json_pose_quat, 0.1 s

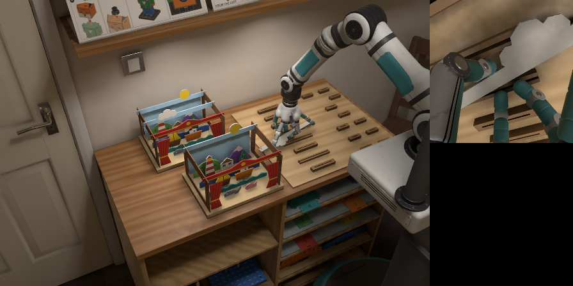R 598 135 32, 1 0 -100, 98 20 1, 30, tips 0 -23 147, 113 -37 129, 14 19 146, -14 18 146, -112 -36 129. Base. Camera -556 977 1213, 69 -31 -66, -44 -90 -3
{"arm": {"position": [0.598, 0.135, 0.032], "rotation": [0.006, 0.631, 0.775, 0.004], "gripper": 0.030, "thumb": [0.000, -0.023, 0.147], "index": [0.113, -0.037, 0.129], "middle": [0.014, 0.019, 0.146], "ring": [-0.014, 0.018, 0.146], "little": [-0.112, -0.036, 0.129]}, "base": [0.000, 0.000, 0.000]}

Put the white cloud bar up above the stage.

{"arm": {"position": [0.597, 0.135, 0.032], "rotation": [0.005, 0.631, 0.775, 0.003], "gripper": 0.029, "thumb": [0.000, -0.020, 0.146], "middle": [0.013, 0.017, 0.146], "ring": [-0.013, 0.018, 0.146], "little": [-0.113, -0.036, 0.129]}}
